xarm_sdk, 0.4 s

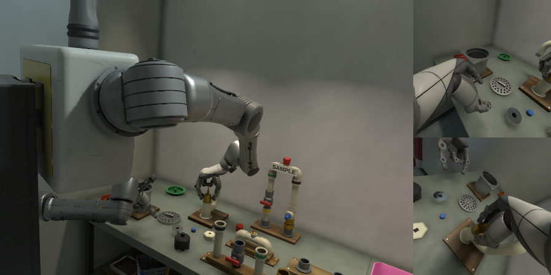R 612 155 109, 4 1 -100, -54 84 -1, 32, tips 15 26 134, 26 74 136, 7 75 135, -11 43 71. L 371 195 91, 63 -8 -77, -12 -99 0, 33, tips 13 -17 134, 16 -85 136, 7 -47 80, -11 -44 71. Base. Camera -202 -706 633, 65 72 -23, 75 -65 9
right.set_servo_cartesian([611.9, 154.6, 108.5, -179.2, 2.5, -147.5])
right.set_gripper_position(262)
right.move_thumb(14.6, 26.2, 133.9)
right.move_index(25.9, 73.7, 135.8)
right.move_middle(6.7, 75.0, 135.4)
right.move_ring(-10.7, 43.3, 71.1)
left.set_servo_cartesian([371.3, 195.1, 91.4, 179.8, -39.4, -6.7])
left.set_gripper_position(271)
left.move_thumb(13.0, -16.7, 134.1)
left.move_index(16.0, -84.9, 135.7)
left.move_middle(6.9, -47.0, 80.2)
left.move_ring(-10.6, -43.6, 70.8)
base.move(0.0, 0.0, 0.0)

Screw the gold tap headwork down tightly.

right.set_servo_cartesian([611.5, 154.1, 105.0, -179.9, -0.3, -163.0])
right.set_gripper_position(93)
right.move_thumb(14.8, 26.8, 134.0)
right.move_index(26.0, 68.6, 135.0)
right.move_middle(6.6, 66.4, 135.5)
right.move_ring(-10.7, 43.6, 70.8)
left.set_servo_cartesian([371.3, 195.6, 91.4, 179.8, -39.4, -6.7])
left.set_gripper_position(269)
left.move_thumb(12.9, -17.6, 134.1)
left.move_index(16.0, -85.0, 135.7)
left.move_middle(6.2, -46.5, 80.0)
left.move_ring(-10.6, -44.1, 70.2)
